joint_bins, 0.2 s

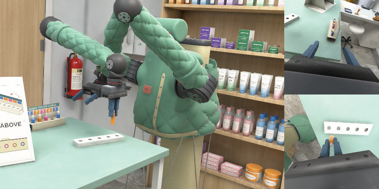R joints 116 14 -102 115 -70 75 -2, 548 148 109, 0 0 -100, 99 14 0, 14. L joints 130 -8 -113 133 67 -96 -31, 499 -155 100, 88 12 -46, 14 -99 -1, 80. Torso joints 463. Camera 1448 1198 467, -70 -69 -19, -71 70 8

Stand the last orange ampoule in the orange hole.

129 146 125 133 127 132 115 23 128 128 128 128 128 128 128 186 129
